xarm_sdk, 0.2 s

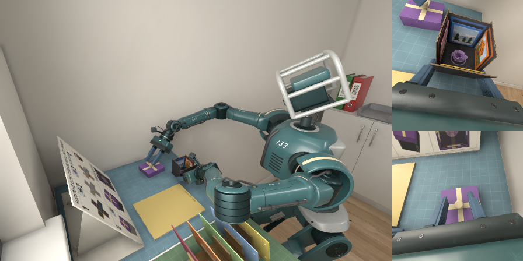R 667 -90 56, 46 58 -67, 79 -62 0, 41. L 481 -46 18, 52 -62 -58, -76 -65 0, 84. Base. Camera 402 742 624, 5 -90 -42, -100 -7 3
right.set_servo_cartesian([666.7, -89.6, 56.4, -179.9, -48.0, 51.7])
right.set_gripper_position(314)
left.set_servo_cartesian([480.6, -45.9, 17.8, 179.6, -54.3, -49.3])
left.set_gripper_position(646)
base.move(0.0, 0.0, 0.0)

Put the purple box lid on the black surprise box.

right.set_servo_cartesian([667.7, -87.3, 43.3, -180.1, -48.0, 51.8])
right.set_gripper_position(357)
left.set_servo_cartesian([480.7, -45.8, 17.7, 179.7, -54.3, -49.3])
left.set_gripper_position(571)
base.move(0.0, 0.1, 0.0)
